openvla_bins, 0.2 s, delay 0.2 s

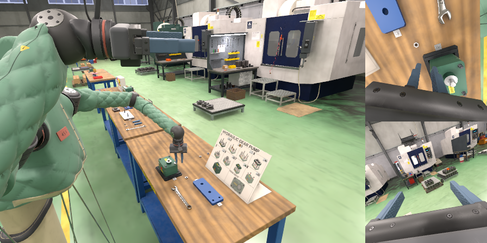R -3 -152 387, 98 -5 18, 18 47 -86, 110. L -22 261 1359, 5 92 39, -100 3 8, 25. Base. Camera 881, -5 -92 -38

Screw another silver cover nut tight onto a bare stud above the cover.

128 128 128 128 128 128 255 137 138 124 125 64 102 58 128 128 128
